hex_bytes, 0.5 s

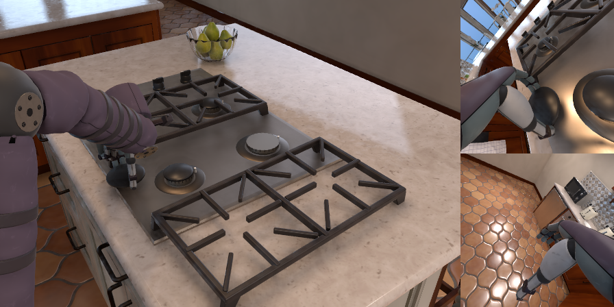R 159 407 8, 0 100 0, 98 0 -21, 114, tips 15 -24 137, 21 109 141, 4 109 141, -13 110 136, -28 111 118. L -263 601 836, -6 100 -3, 50 0 -87, 85, tips 15 9 140, 24 -91 141, 6 -91 140, -10 -36 58, -23 -36 51. Camera 635, -1 55 83, 100 2 0

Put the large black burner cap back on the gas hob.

800800800800800800000800800800800800800800800800800800800800800800BD486070682B8179F2622800800800800800800800800800800800800800800800
